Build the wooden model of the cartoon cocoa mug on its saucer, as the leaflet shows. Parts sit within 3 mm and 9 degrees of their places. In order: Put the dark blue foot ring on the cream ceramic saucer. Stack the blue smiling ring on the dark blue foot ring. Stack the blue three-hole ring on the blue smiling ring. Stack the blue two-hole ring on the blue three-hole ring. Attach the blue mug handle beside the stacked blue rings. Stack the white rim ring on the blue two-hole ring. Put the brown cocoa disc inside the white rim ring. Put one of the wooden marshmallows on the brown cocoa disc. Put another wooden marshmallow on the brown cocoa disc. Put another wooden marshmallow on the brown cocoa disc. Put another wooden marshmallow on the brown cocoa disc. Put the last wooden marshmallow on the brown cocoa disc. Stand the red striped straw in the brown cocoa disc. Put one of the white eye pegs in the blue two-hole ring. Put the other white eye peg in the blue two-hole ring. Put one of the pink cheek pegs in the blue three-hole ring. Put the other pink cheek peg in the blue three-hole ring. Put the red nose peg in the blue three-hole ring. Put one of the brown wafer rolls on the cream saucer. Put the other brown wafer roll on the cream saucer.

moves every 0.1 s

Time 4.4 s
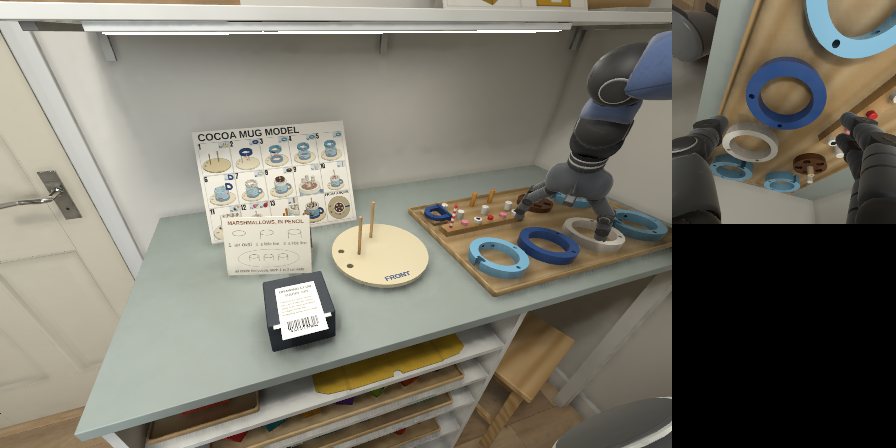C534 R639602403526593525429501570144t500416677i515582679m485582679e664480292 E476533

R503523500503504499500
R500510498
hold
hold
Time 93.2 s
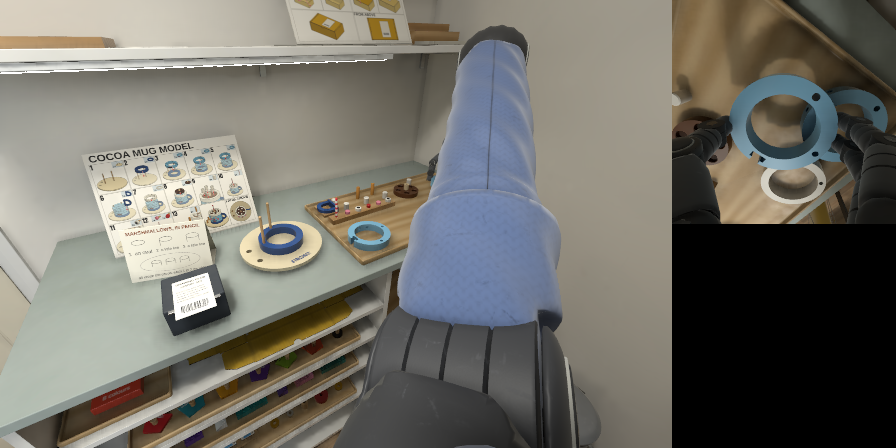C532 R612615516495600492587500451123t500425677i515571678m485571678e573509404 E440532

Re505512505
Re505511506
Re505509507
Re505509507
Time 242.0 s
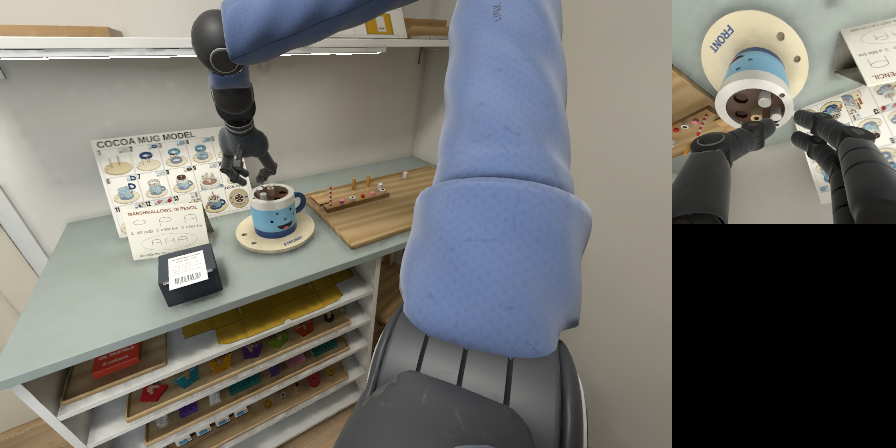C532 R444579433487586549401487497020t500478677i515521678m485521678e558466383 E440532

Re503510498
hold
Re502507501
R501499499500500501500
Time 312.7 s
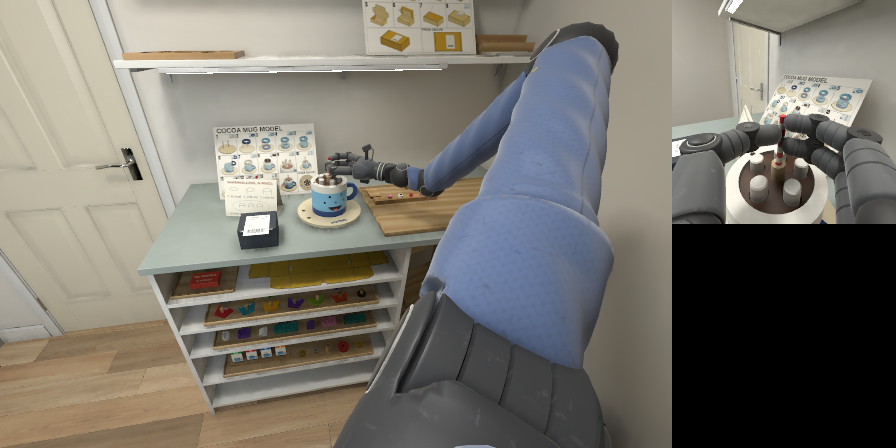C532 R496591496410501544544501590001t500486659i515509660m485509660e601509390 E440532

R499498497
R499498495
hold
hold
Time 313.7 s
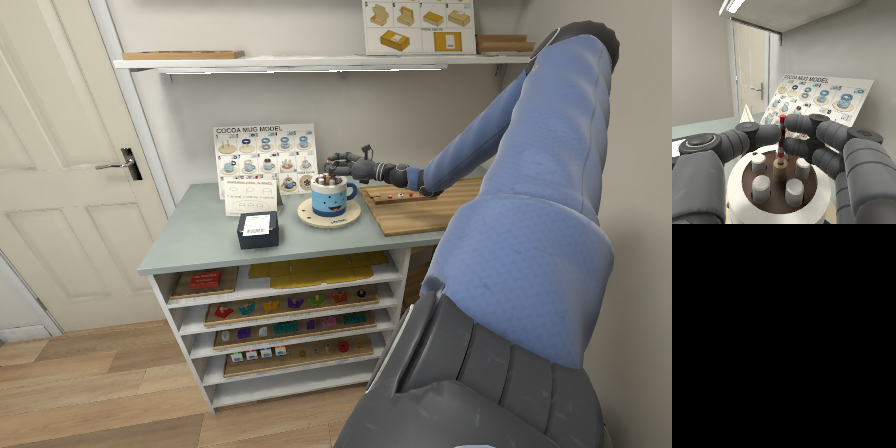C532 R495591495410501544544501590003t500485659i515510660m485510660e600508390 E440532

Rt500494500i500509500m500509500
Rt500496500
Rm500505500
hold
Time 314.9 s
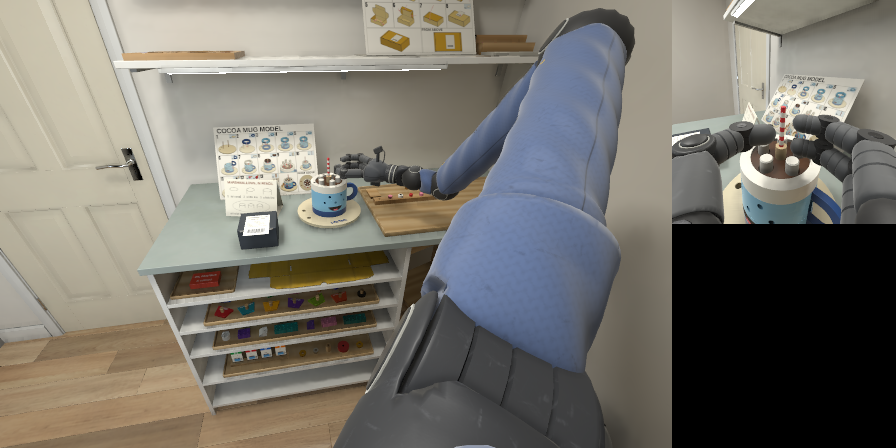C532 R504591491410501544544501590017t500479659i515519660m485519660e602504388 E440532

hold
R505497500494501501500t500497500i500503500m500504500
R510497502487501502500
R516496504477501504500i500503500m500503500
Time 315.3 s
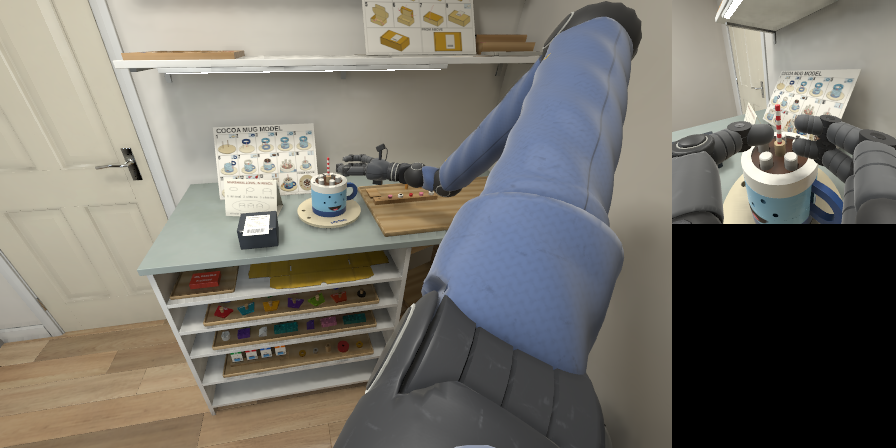C532 R507591492411505545545514588022t500477659i515521660m485522660e602503386 E440532

R521497506469503506500
R525496507465505507500
R527496507463506507500
R527497507462508507500
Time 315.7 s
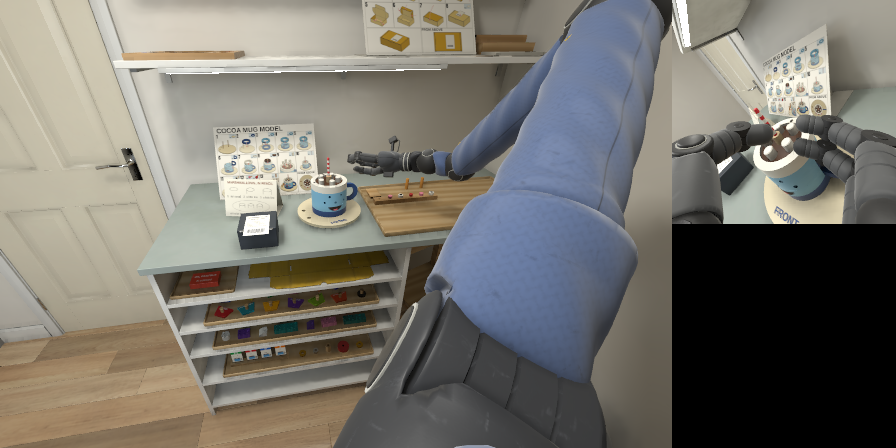C532 R516590495412518544546555569023t500476659i515522660m485522660e604496381 E440532

R526498508462509506500
R525498508463511506500
R526498508463513506500
R526499507464514506500
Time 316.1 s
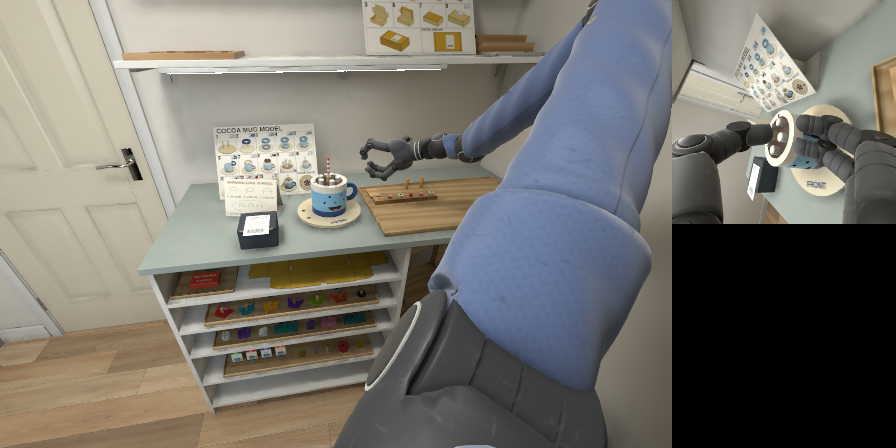C532 R529591500417538542546588513024t500476659i515522660m485522660e607491375 E440532

R526499508464516505500e501497497
R526500508465518505500
R526501508466519505500
R525502507467520505500
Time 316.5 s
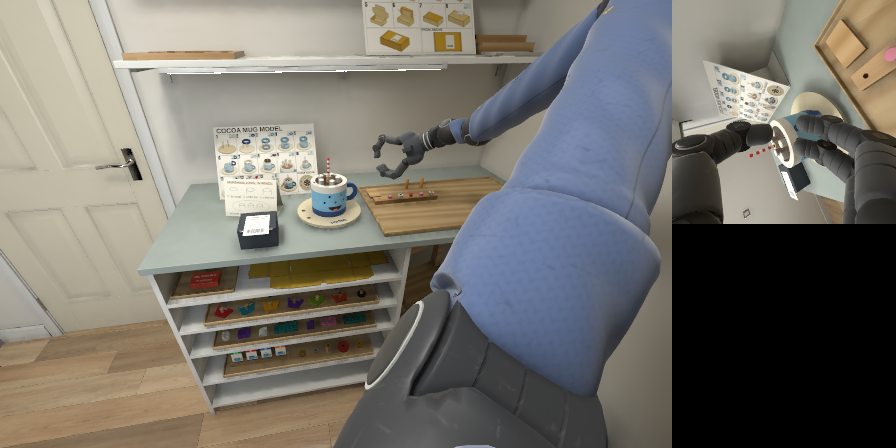C532 R540593504425553539535582455024t500476659i515522660m485522660e609489372 E440532

R525501508467521504500
R525502508468523503500
R525503508470524503500
R525502508470526503500
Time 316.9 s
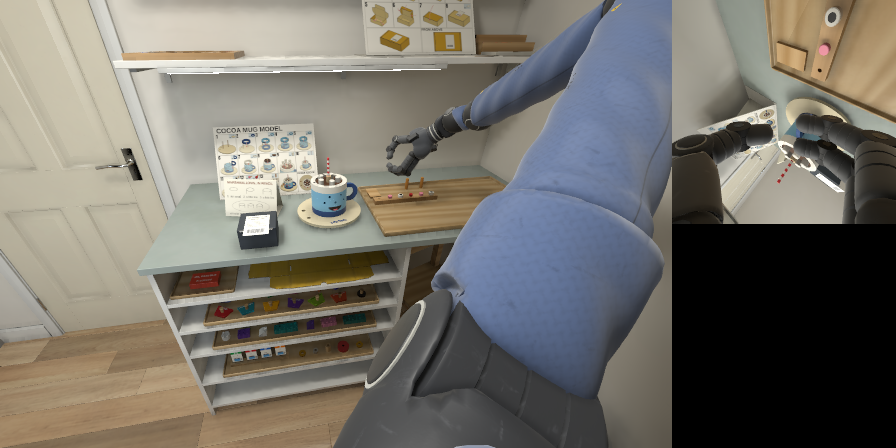C532 R551595508434567535508552415024t500476659i515522660m485522660e610489371 E440532

R524503508471527502500
R525504508472528501500
R525506508474529501500
R524506508475530500500
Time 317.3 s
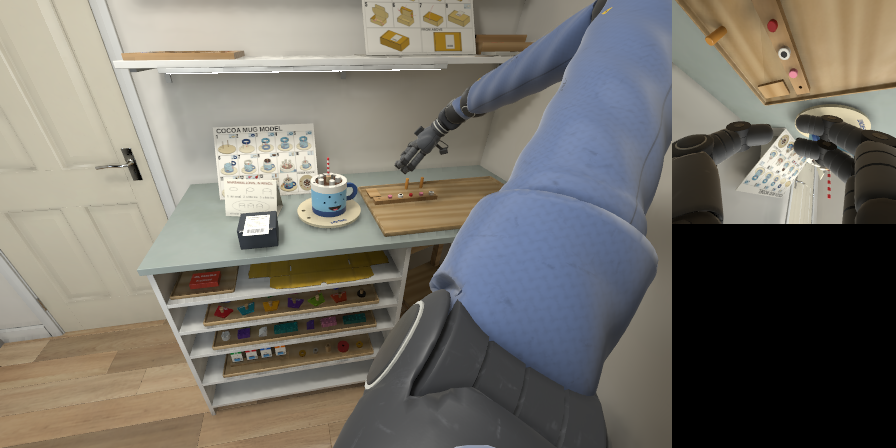C532 R563598513447579529467512406024t500476659i515522660m485522660e608490374 E440532

R524506508476531500500
R525506508477532499500
R525507507478532498500
R525509507479533498500
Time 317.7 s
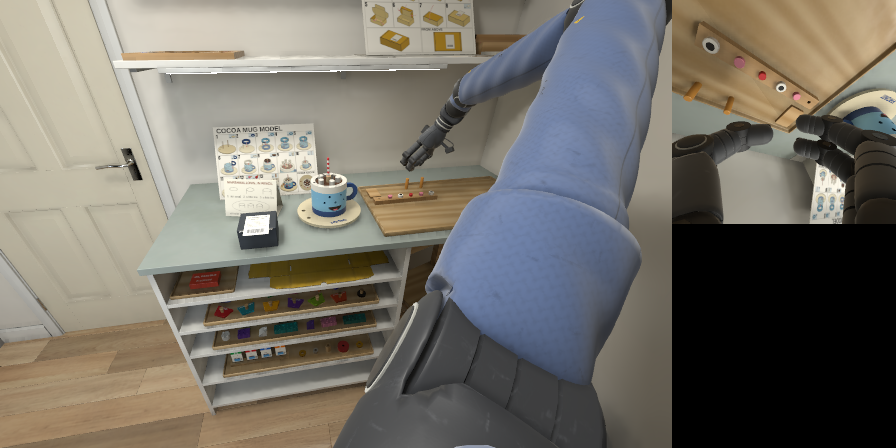C532 R574602517460589523427484433024t500476659i515522660m485522660e603493380 E440532

R524509508481534497500
R524511508483535496500
R525512508484535496500
R525513507485535495500
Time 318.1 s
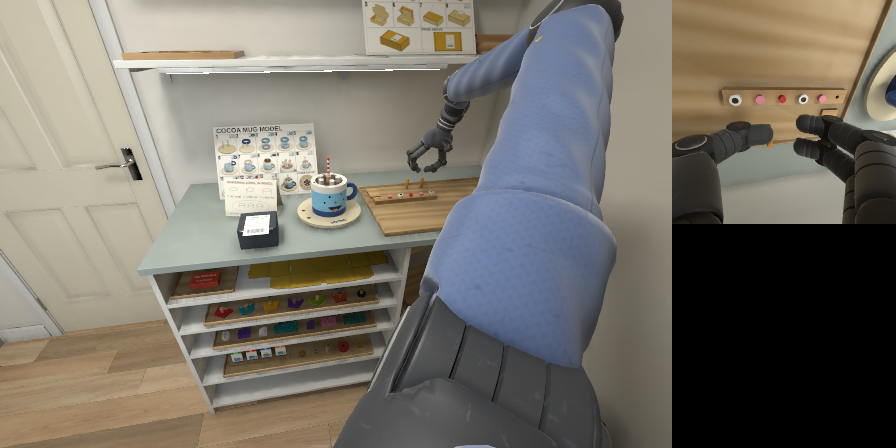C532 R585607521475595516404477485024t500476659i515522660m485522660e595498388 E440532

R524514507487535494500
R520515506490530494500
R518514505492525495500
R517514504493524495500
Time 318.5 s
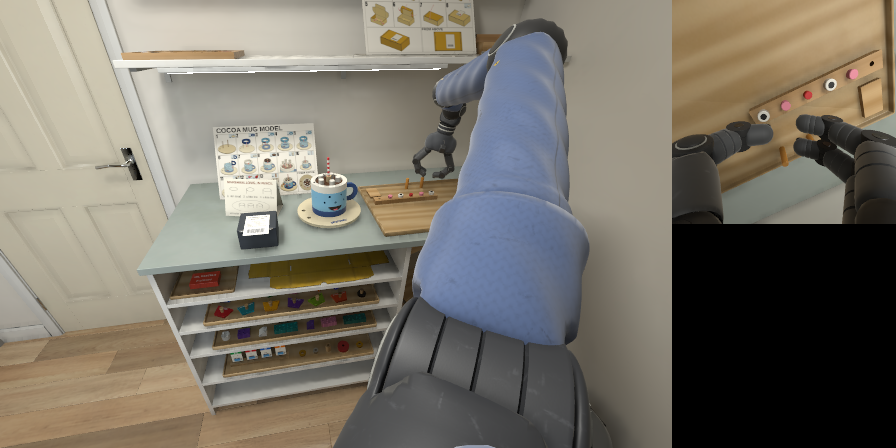C532 R594614524487599509406485531024t500476659i515522660m485522660e585507398 E440532

R515515503495522495500
R514519502496520495500e480529520
R513519503497519496500e480528519
R511520502497516496500e482528517
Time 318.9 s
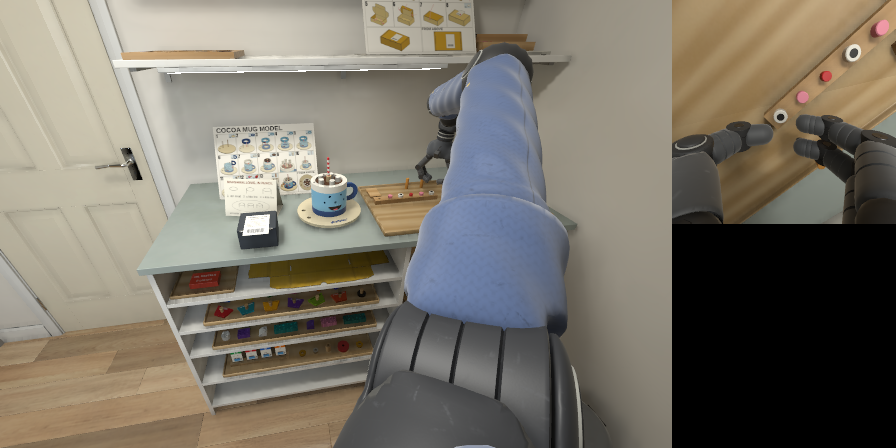C532 R600623527496600505419493558024t500476659i515522660m485522660e578515405 E440532

R507520500498510497500
R504516498500505498500
R502507498
R500500497
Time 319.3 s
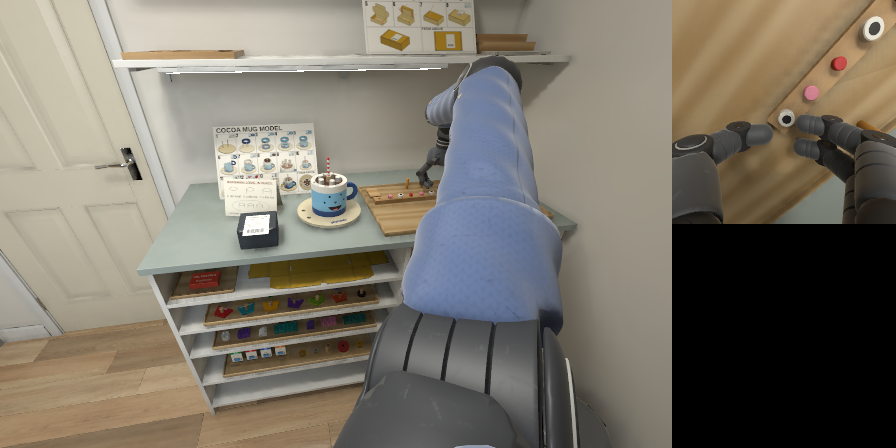C532 R602629527498600504423496564024t500476659i515522660m485522660e576520407 E440532

hold
R499498497500500500500
R499498498
hold
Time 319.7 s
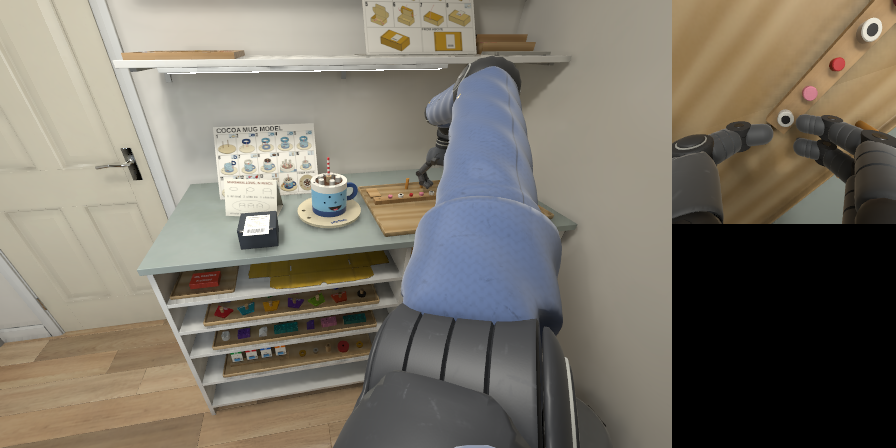C532 R602629527498600504423496564024t500476659i515522660m485522660e576520407 E440532

R500498497
hold
hold
R499498496
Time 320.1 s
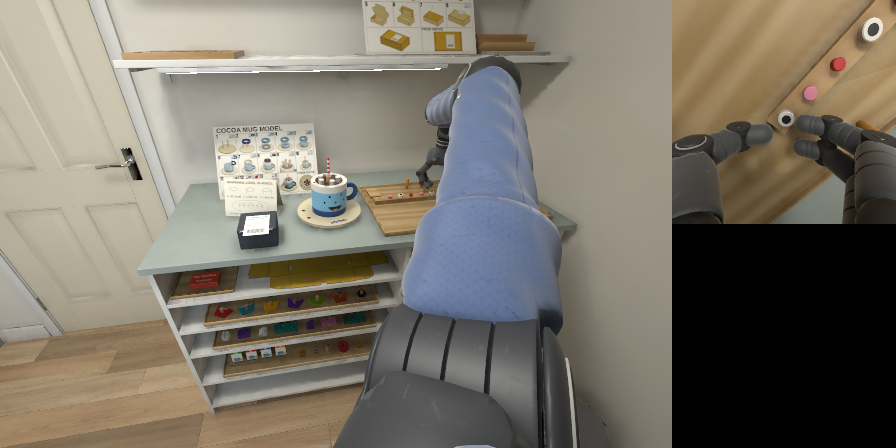C532 R602629527498600504423496564024t500476659i515522660m485522660e576520407 E440532

R498498496
hold
hold
hold
R499505498
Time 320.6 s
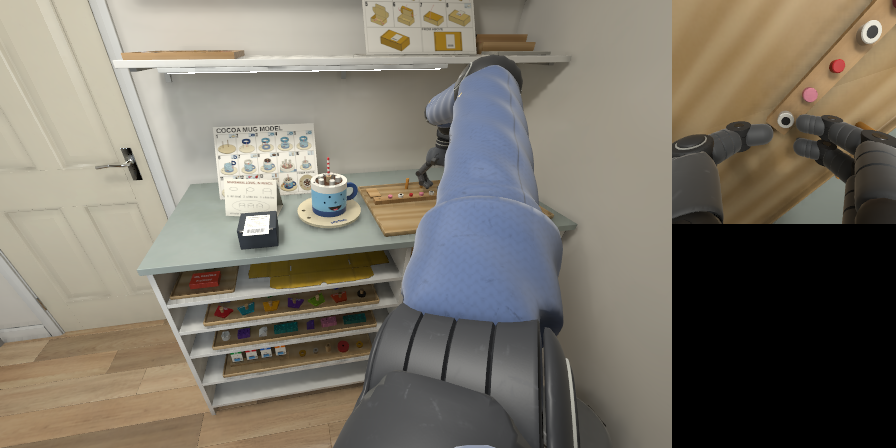C532 R601629527498600504423496564024t500476659i515522660m485522660e576520407 E440532

R499511499
R500513498
R500509498
R499503497
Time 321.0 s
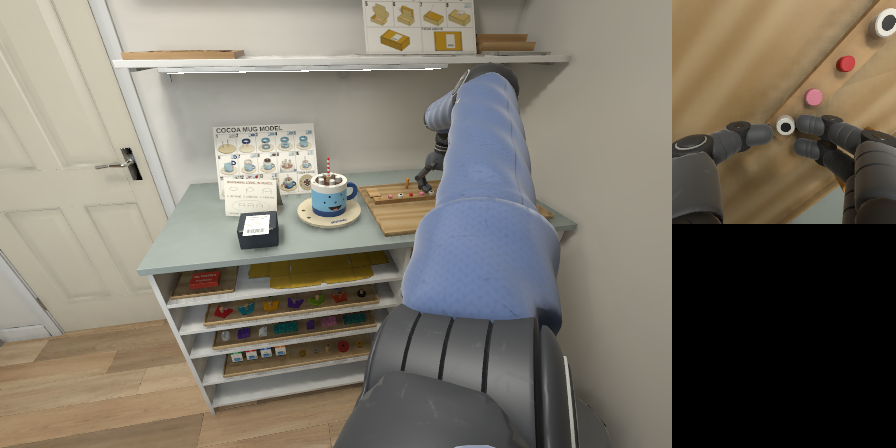C532 R601634527498600504423496564024t500476659i515522660m485522660e576523408 E440532

R499499497
hold
hold
Rt500506500i500495500m500495500
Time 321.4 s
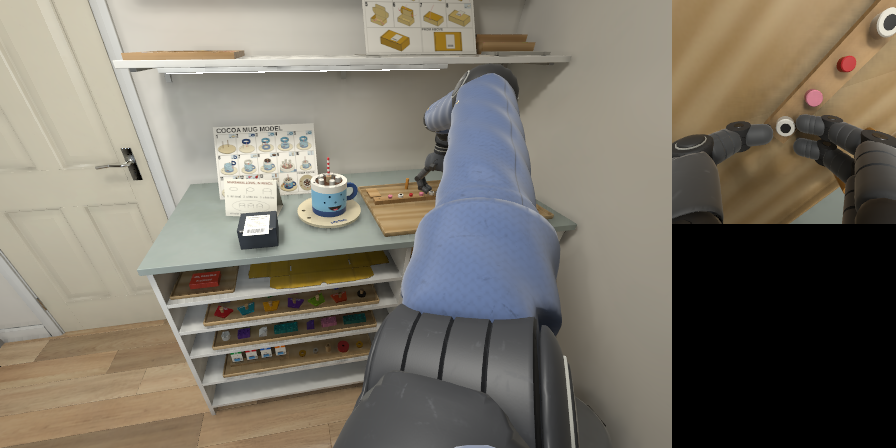C532 R601635527499600504423496564024t500476658i515522660m485522660e576524408 E440532

hold
Ri500495500m500495500
Rt500498500i500499500m500495500
Rm500495500
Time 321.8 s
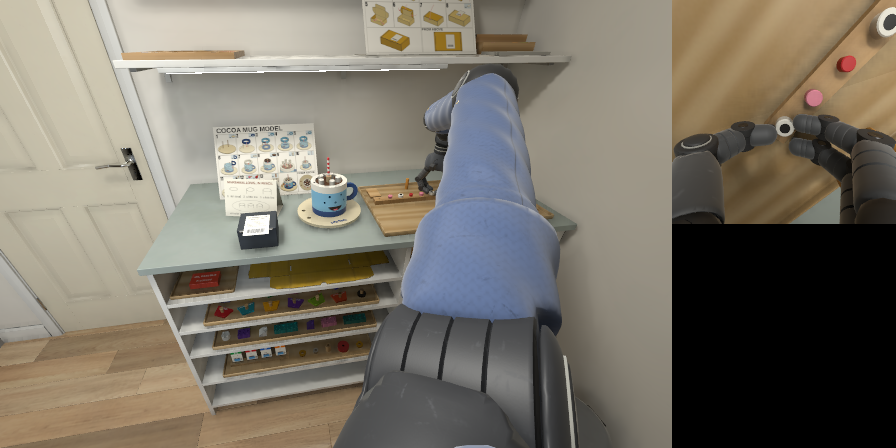C532 R601635527498600504423496564015t500480658i515519661m485516660e576524408 E440532

Ri500500499m500495500
Rm500495500
Rm500495500
Rm500495500
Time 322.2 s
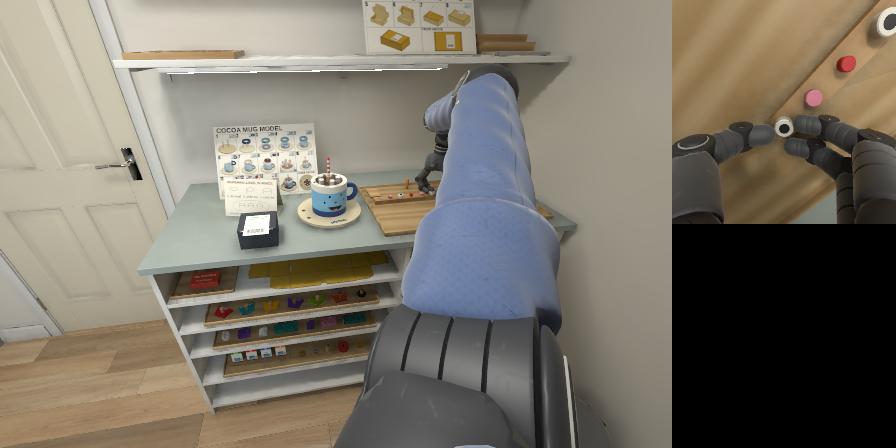C532 R601635527498600504423496564013t500479658i515519660m485510660e576524408 E440532

Rt500501500i500499500m500500499
Rt500503500i500498500m500500499
Ri500498499
R499496497t500503499i500497499m500499499
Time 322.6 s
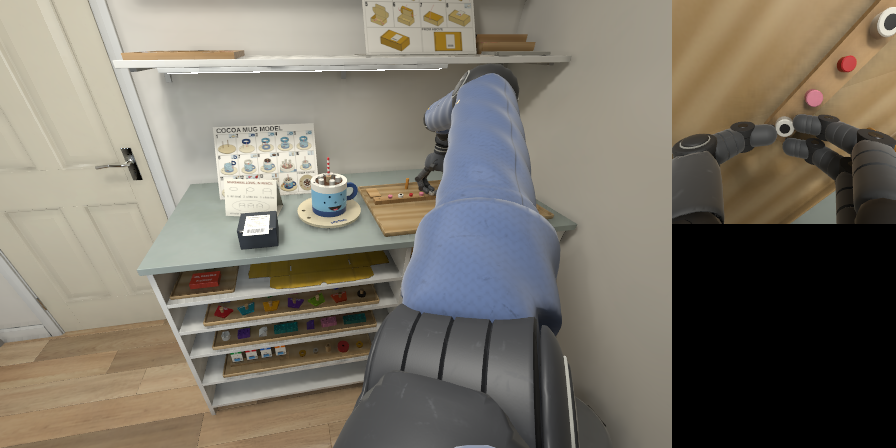C532 R601635527498600504423496564011t500481658i515519660m485510659e576524408 E440532

R499492497i500496499
R500488497t500503499m500498499
R500487497
R499486498m500499500
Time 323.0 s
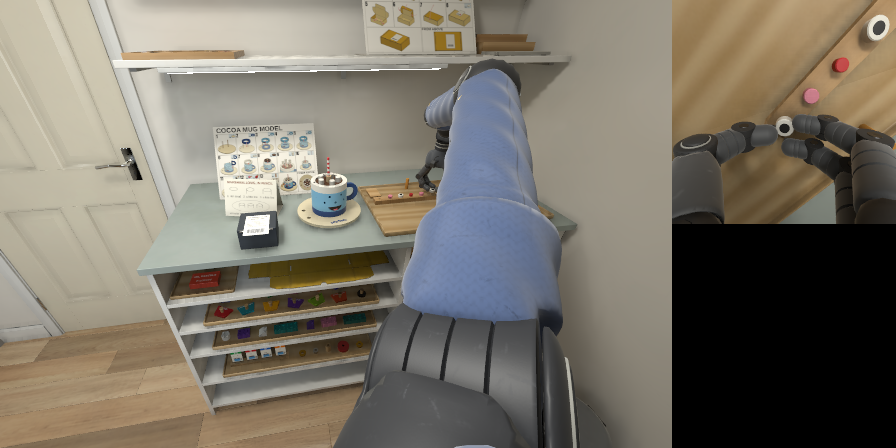C532 R601631527498600504423496564009t500481658i515518660m485508658e576522407 E440532

R499483498m500499500
R500485497i500496498
R500492496
hold
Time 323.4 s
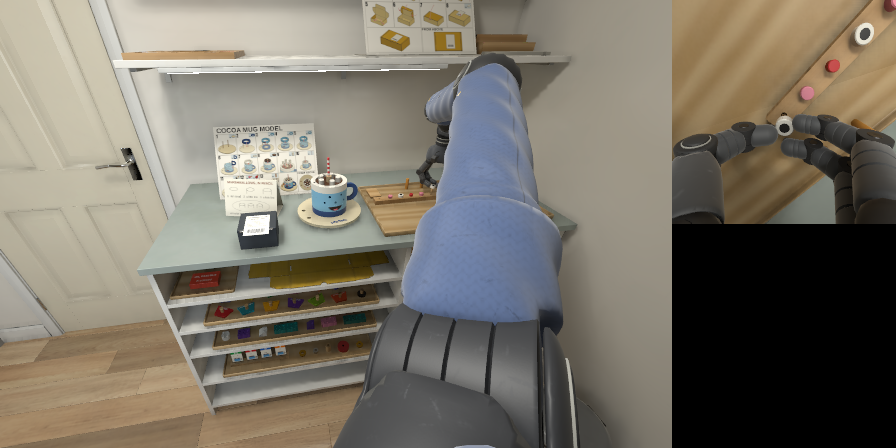C532 R601627527498600504423496564009t500481658i515518660m485507658e576519407 E440532

hold
hold
hold
R499486497
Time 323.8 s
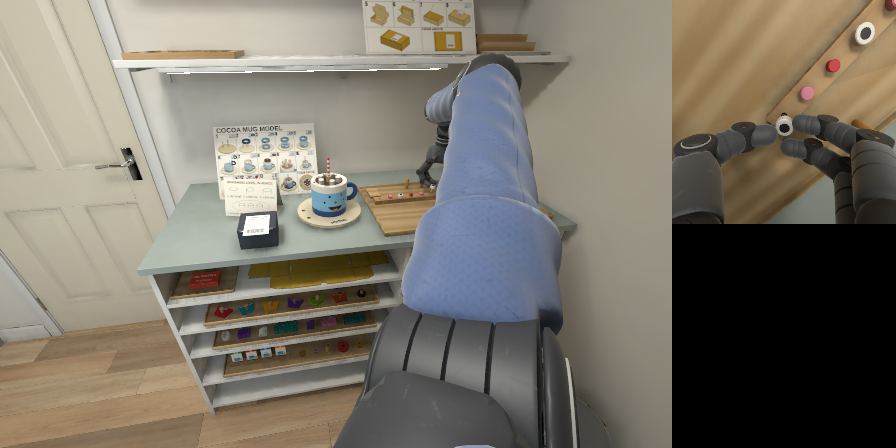C532 R601627527498600504423496564009t500481658i515518660m485507658e575519407 E440532

R497475496501500500500
R493469494503500500500
R490468492504500500500
R489467491504500500500e506479488
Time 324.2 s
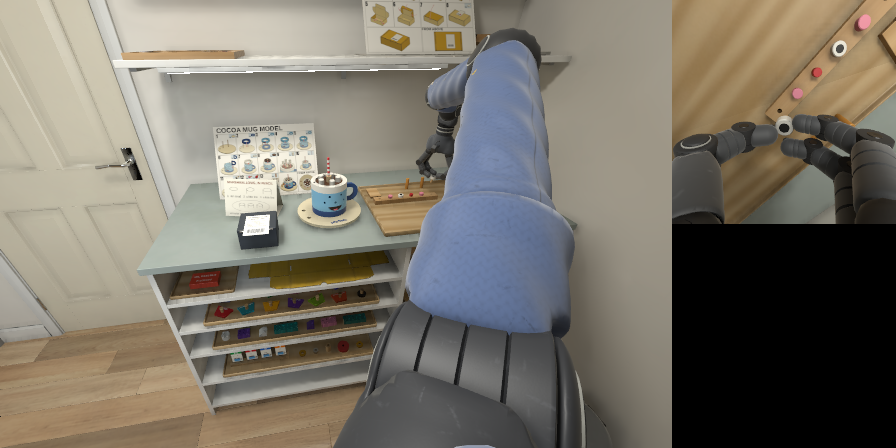C532 R598614525498600509423493564009t500481658i515518660m485507658e578510402 E440532

R488469491505500500500e506477487
R486475491505500500500
R485479490506499500500
R485480489506499500500
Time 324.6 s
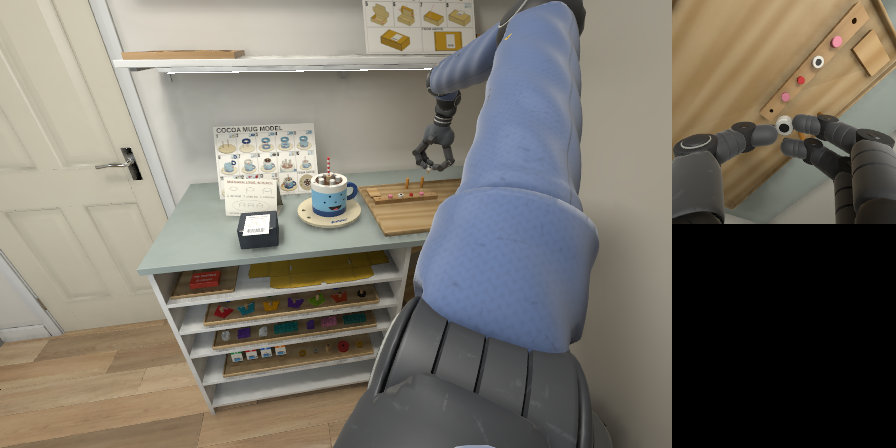C532 R592604522498598517423488563009t500481658i515518660m485507658e585497393 E440532

R485479488506500500500
R483479488507500500500
R479479487509499500500
R476480484510499500500
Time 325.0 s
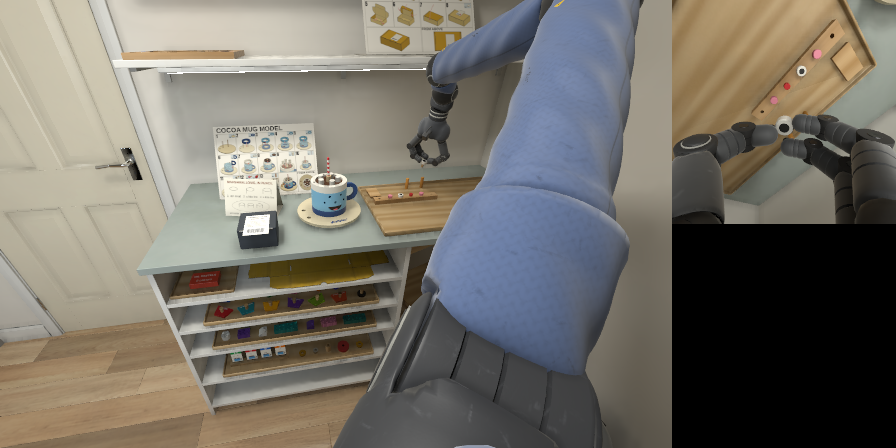C532 R585597518499596527423482561009t500481658i515518660m485507658e594488382 E440532

R475480483511499500500
R471481481513499500500e523489474
R463481477516499500500e525488469
R455480472520500500500e526489467
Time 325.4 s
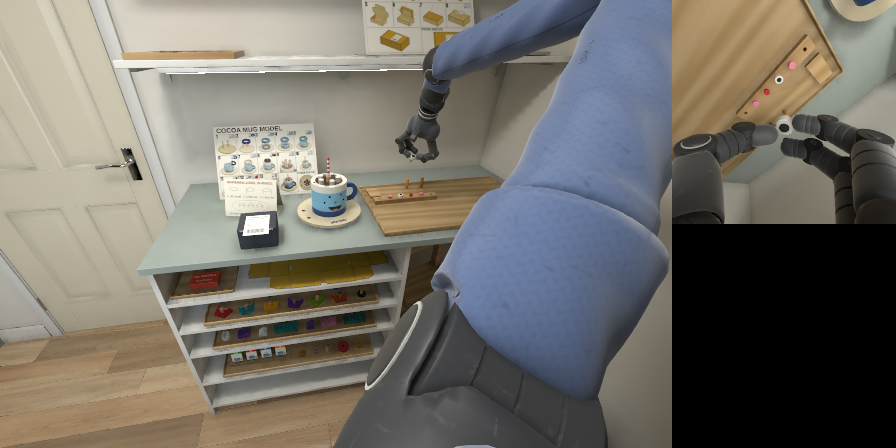C532 R572590511499589546422470555009t500481658i515518660m485507658e604480368 E440532

R448482468523499500500e524493470
R445486466524499499500e518497478
R442492465525499499500e511501489
R441497466525499499500e504505501
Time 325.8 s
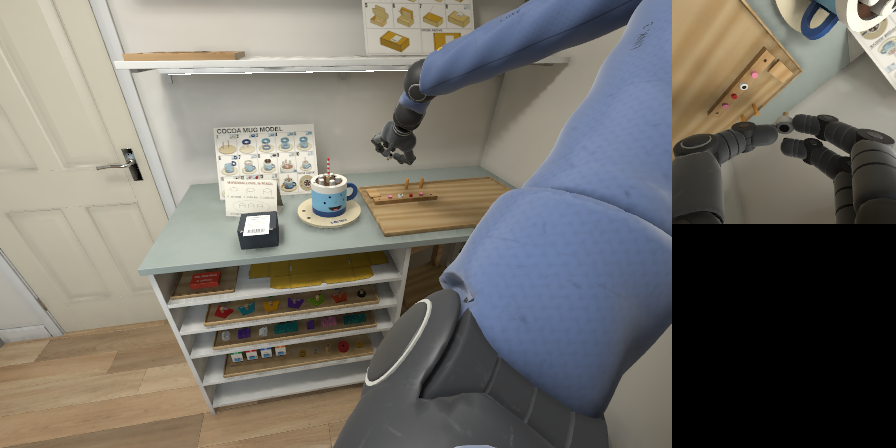C532 R546583496499564577422452539008t500482658i515518660m485507658e612476358 E440532

R442503467525499499500e497511515
R444507469525499499500e491517528
R447512470524499499500e485526540
R449517471522500499500e482538550
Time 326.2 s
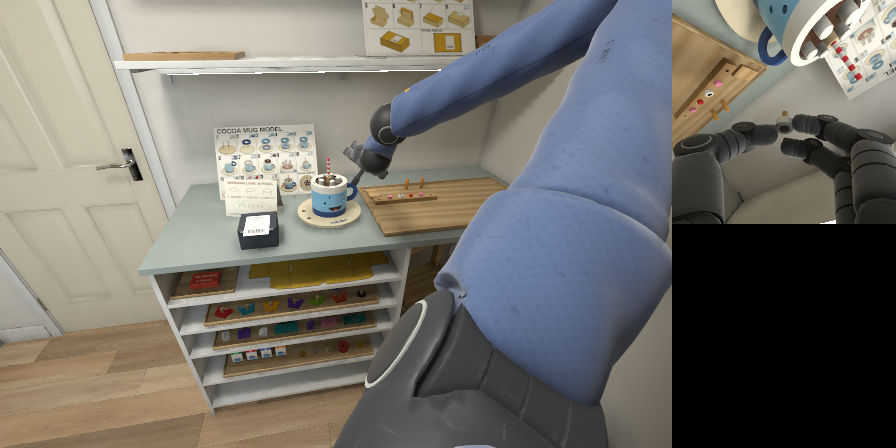C532 R523587482499534594421442520008t500482658i515518660m485507658e608481367 E440532

R452521473521500499500e481551557
R459524477519500499500
R464526479517500498500
R469529482514501499500e475563547
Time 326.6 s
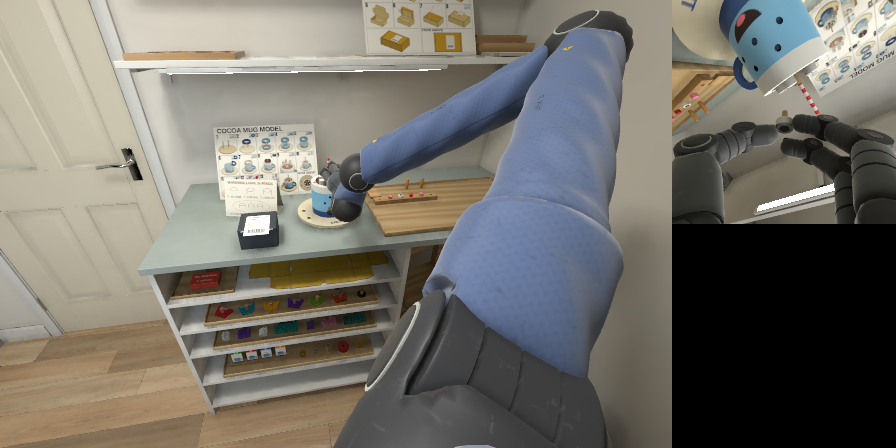C532 R508595474498512599420440506008t500482658i515518660m485507658e602505388 E440532

R475532485511501499500e473561543
R480535488510501499500e472559538
R487532491507501499500e477549527
R495528495504501499500
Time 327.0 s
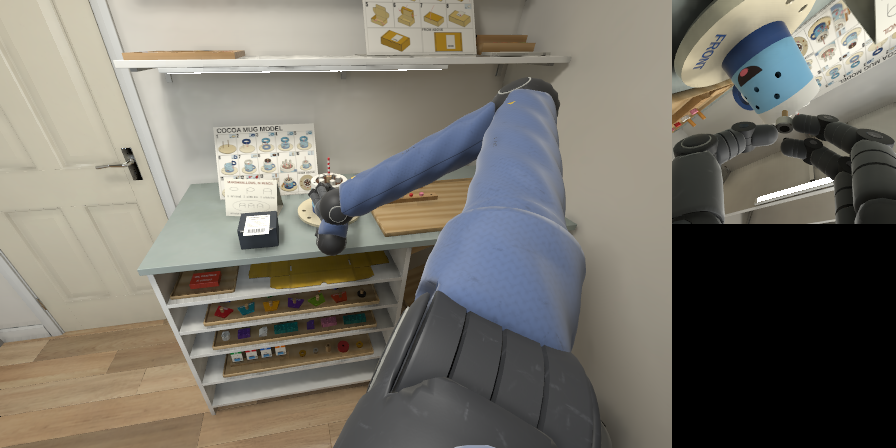C532 R499609469499499600420440499008t500482658i515518660m485507658e594529402 E440532

R500517497
R501506498
hold
hold
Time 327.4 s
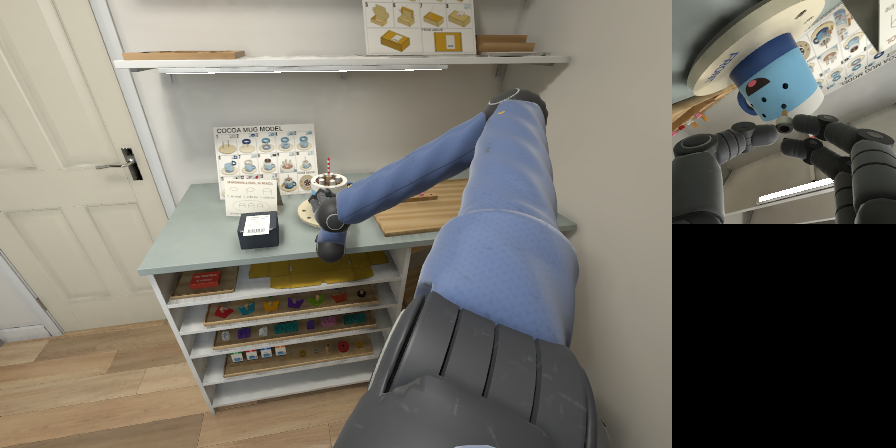C532 R499614469499497600420440498008t500482658i515518660m485507658e592534404 E440532

hold
hold
hold
R500498499
hold
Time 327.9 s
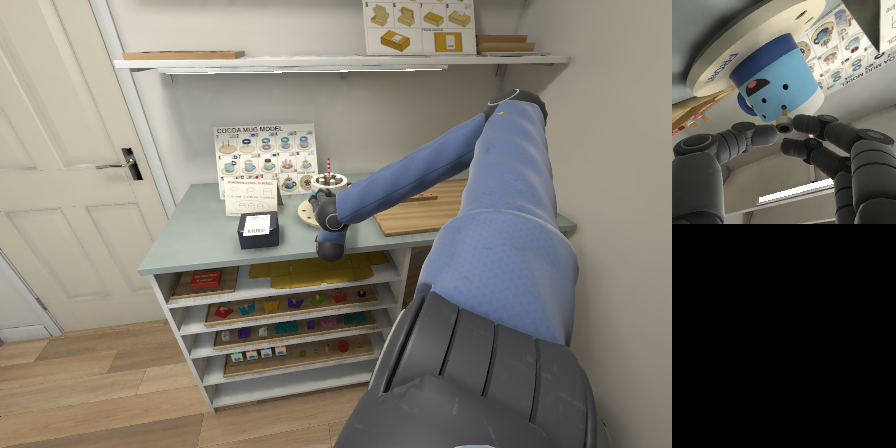C532 R499614469500498600420440498008t500482658i515518660m485507658e592535404 E440532

hold
R500498498
hold
R500498499500499500500
R500500501499497500500e488495505
R500502503498496500500e483493507
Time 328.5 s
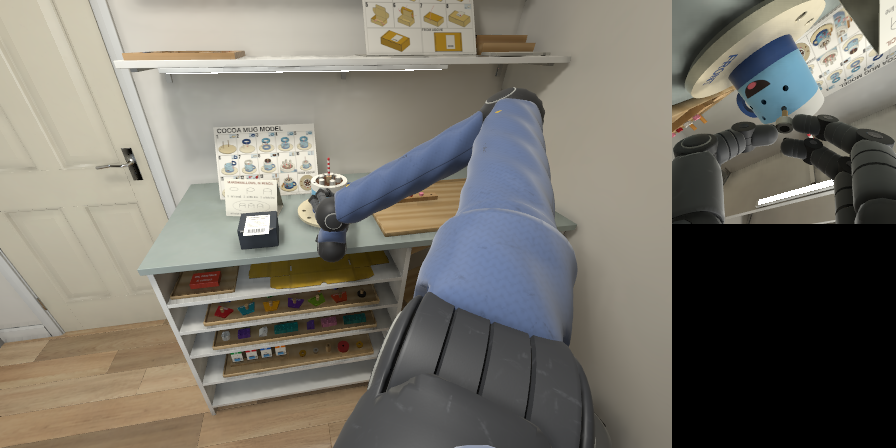C532 R499614470497498600420440497008t500482658i515518660m485507658e590534405 E440532

R500502505498497500500
R500500507
R499498506499499500500
R499498502
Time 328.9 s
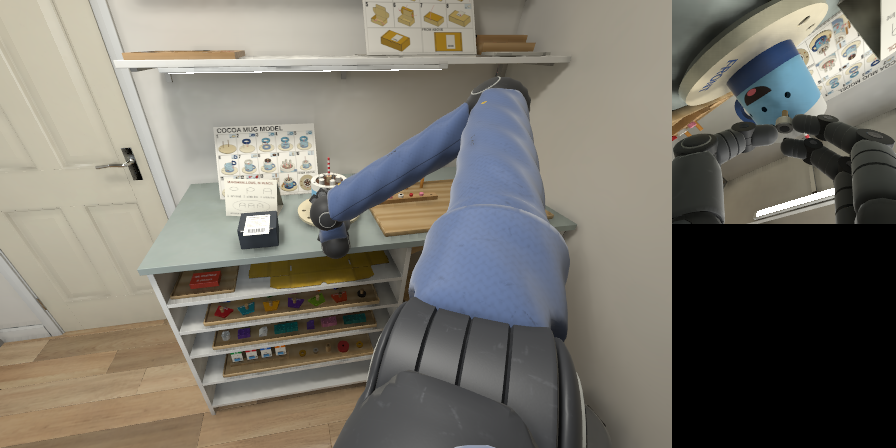C532 R499616473494500600420440495008t500482658i515518660m485507658e582528407 E440532

hold
hold
hold
hold
